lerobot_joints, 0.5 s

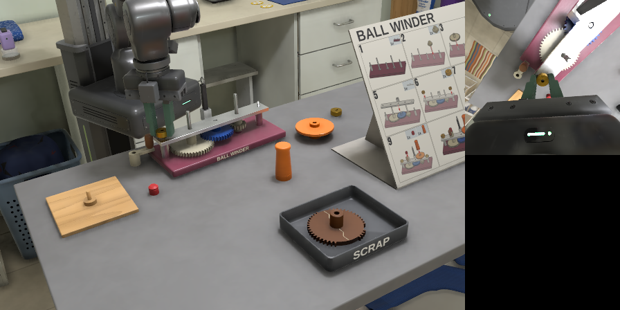R joints 27 35 94 0 52 36, 433 -266 82, 0 0 -100, 90 44 0, 24. Torso joints 487. Camera 1176 -895 543, -58 65 -48, 77 63 -7
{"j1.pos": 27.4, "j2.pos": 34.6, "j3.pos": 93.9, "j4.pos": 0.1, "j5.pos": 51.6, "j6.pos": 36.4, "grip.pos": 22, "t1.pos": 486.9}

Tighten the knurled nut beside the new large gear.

{"j1.pos": 27.4, "j2.pos": 34.6, "j3.pos": 94.1, "j4.pos": -0.3, "j5.pos": 51.0, "j6.pos": 100.8, "grip.pos": 0, "t1.pos": 486.8}
